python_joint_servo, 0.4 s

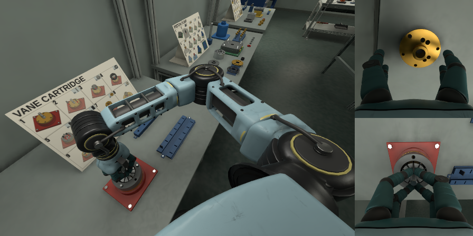R joints 84 20 -90 112 -96 90 -22, 357 4 110, 0 0 -100, 41 -91 0, 0, tips 18 -7 131, 19 7 131, -19 7 131, -19 -4 131. L joints 89 108 -106 107 -95 73 -46, 305 535 47, 0 0 -100, 70 -72 0, 112, tips 18 66 131, 19 -66 132, -19 -66 132, -19 66 131. Torso joints 675. Base. Camera 116 -43 571, 53 -38 -76, -58 -81 0
right.servo_j([1.459, 0.345, -1.570, 1.946, -1.684, 1.576, -0.392])
right.gripper.move(0.000)
right.move_thumb(0.018, -0.007, 0.131)
right.move_index(0.019, 0.007, 0.131)
right.move_middle(-0.019, 0.007, 0.131)
right.move_ring(-0.019, -0.004, 0.131)
left.servo_j([1.548, 1.886, -1.845, 1.876, -1.655, 1.280, -0.799])
left.gripper.move(0.112)
left.move_thumb(0.018, 0.066, 0.131)
left.move_index(0.019, -0.066, 0.132)
left.move_middle(-0.019, -0.066, 0.132)
left.move_ring(-0.019, 0.066, 0.131)
torso.move(0.675)
base.move(0.000, 0.000, 0.000)

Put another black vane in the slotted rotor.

right.servo_j([1.443, 0.345, -1.588, 1.942, -1.706, 1.560, -0.395])
right.move_thumb(0.018, 0.001, 0.127)
right.move_index(0.019, -0.006, 0.125)
right.move_middle(-0.019, -0.004, 0.125)
right.move_ring(-0.019, 0.007, 0.125)
left.move_thumb(0.019, 0.066, 0.131)
left.move_index(0.019, -0.067, 0.132)
